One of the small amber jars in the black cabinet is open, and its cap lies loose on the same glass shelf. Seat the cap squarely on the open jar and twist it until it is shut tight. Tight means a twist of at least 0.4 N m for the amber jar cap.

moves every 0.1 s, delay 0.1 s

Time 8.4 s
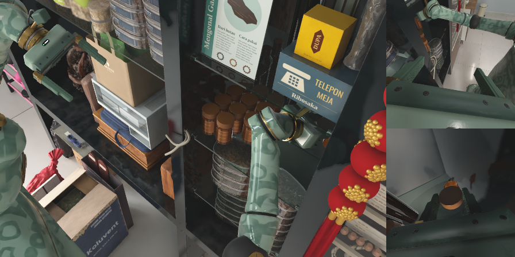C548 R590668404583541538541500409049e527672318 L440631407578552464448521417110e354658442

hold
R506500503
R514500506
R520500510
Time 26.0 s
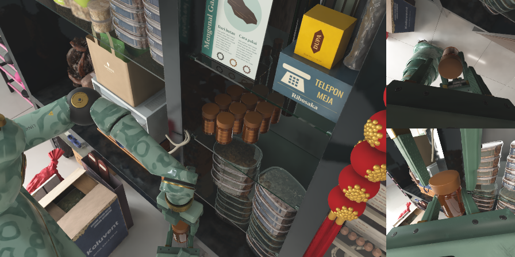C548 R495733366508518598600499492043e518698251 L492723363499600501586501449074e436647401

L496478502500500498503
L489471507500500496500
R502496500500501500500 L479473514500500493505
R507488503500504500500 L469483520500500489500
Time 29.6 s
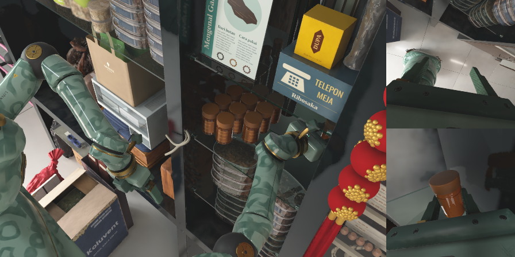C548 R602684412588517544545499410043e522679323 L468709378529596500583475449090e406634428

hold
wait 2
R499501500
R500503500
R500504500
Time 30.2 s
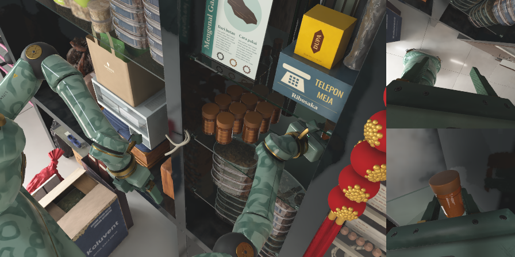C548 R602685412588517544545499411043e522679323 L468709378529596500583475449090e406634428

R499504500
R499499500
hold
R500499500
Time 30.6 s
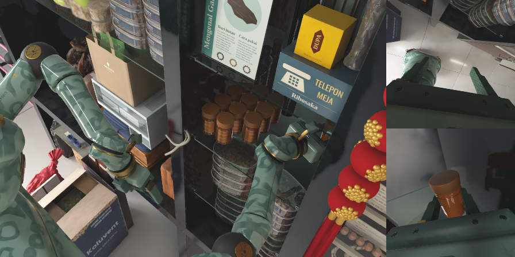C548 R602685412588517544545499410043e522679323 L468709378529596500583475449090e406634428

R500499499
hold
hold
R499499500500500500518
hold
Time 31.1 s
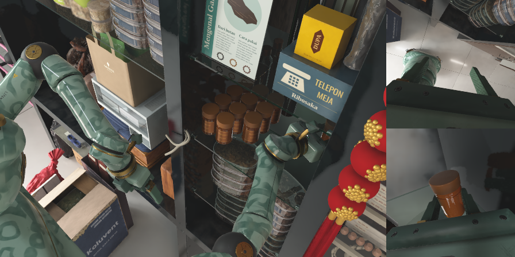C548 R602685412588517544545499411043e522679323 L468709378529596500583475449090e406634428

hold
hold
R498499498
R491498495
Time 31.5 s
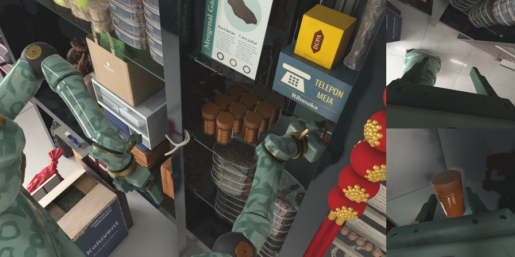C548 R602685412588517544545499411061e522679323 L468709378529596500583475449090e406634428

R482496490
R469494484
R460492478500500500505
R455491475
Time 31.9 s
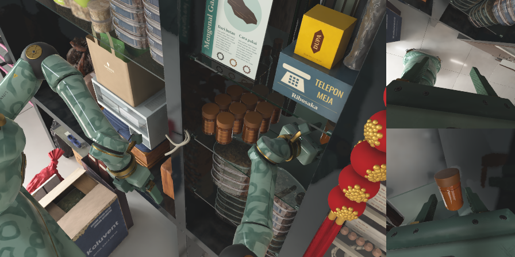C548 R592683408588517544545498411064e526685313 L469709378529596500583475449090e406634428

R453490474501501500503
R453491474
R453491474500500500503
R453491474
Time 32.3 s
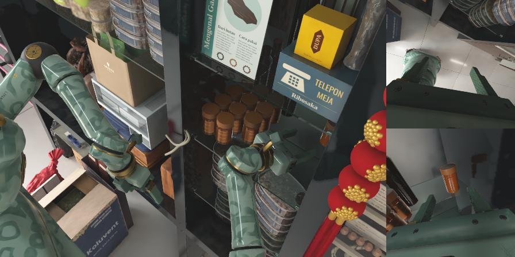C548 R575680398588517544545499411069e526691305 L468709378529596500583475449090e406634428

R452491474500501500503
R453492475
R453492475500501500503
R454491475e486520506
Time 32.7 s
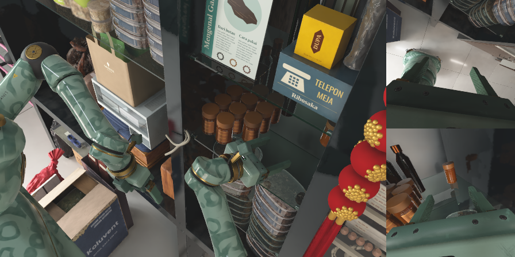C548 R552676387588517544545498411078e522701301 L468709378529596500583475449090e406634428

R457492476e484520510
R465493481e483518511
R475495487
R487497493
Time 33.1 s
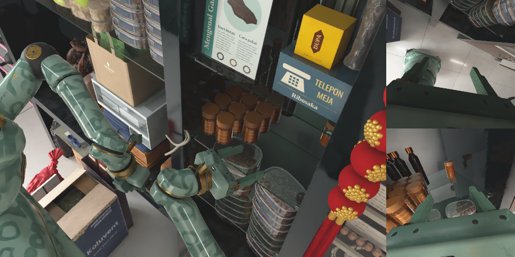C548 R536673378588517544545498411078e516708305 L468709378529596500583475449090e406634428

hold
hold
hold
hold
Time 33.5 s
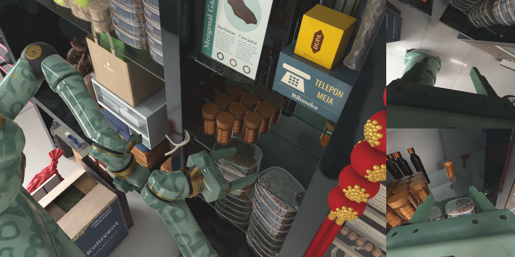C548 R534673377588517544545498411078e515709306 L468709378529596500583475449090e406634428

hold
R499500500
R498500500
hold
R499499500
hold
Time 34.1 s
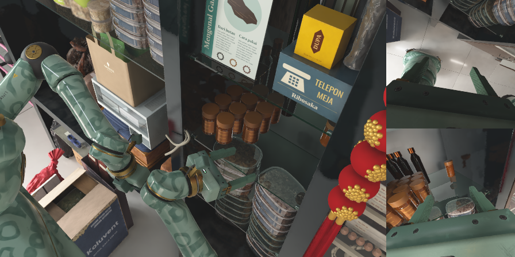C548 R533673377588517544545498410078e515709306 L468709378529596500583475449090e406634428

hold
hold
hold
hold
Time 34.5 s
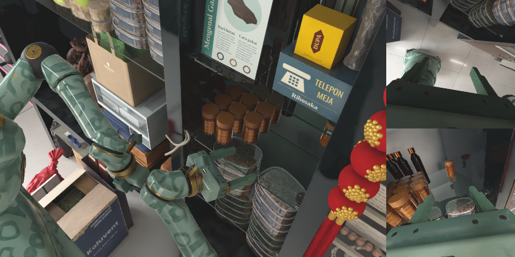C548 R533673377588517544545498410078e515709306 L468709378529596500583475449090e406634428

hold
hold
hold
hold
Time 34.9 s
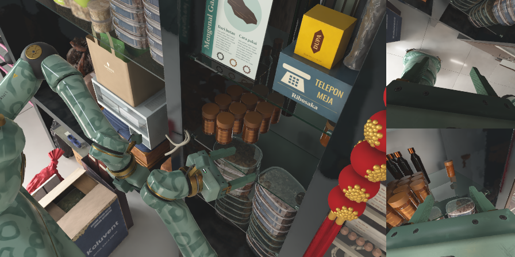C548 R533673377588517544545498410078e515709306 L468709378529596500583475449090e406634428

done
